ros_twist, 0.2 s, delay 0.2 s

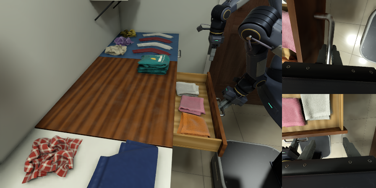R 411 -246 926, 1 0 -100, 0 -100 0, 70. L 335 -41 720, 45 0 -89, -89 0 -45, 12. Base. Camera 598 720 1349, 18 -77 -61, -98 -21 -3

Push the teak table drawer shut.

right_twist: {linear: {x: 0.000, y: 0.000, z: 0.000}, angular: {x: 0.00, y: 0.00, z: 0.00}}
right_gripper: {position: 0.070}
left_twist: {linear: {x: 0.144, y: 0.001, z: -0.001}, angular: {x: 0.00, y: -0.15, z: 0.00}}
left_gripper: {position: 0.000}
cmd_vel: {linear: {x: 0.000, y: 0.000}, angular: {z: 0.00}}
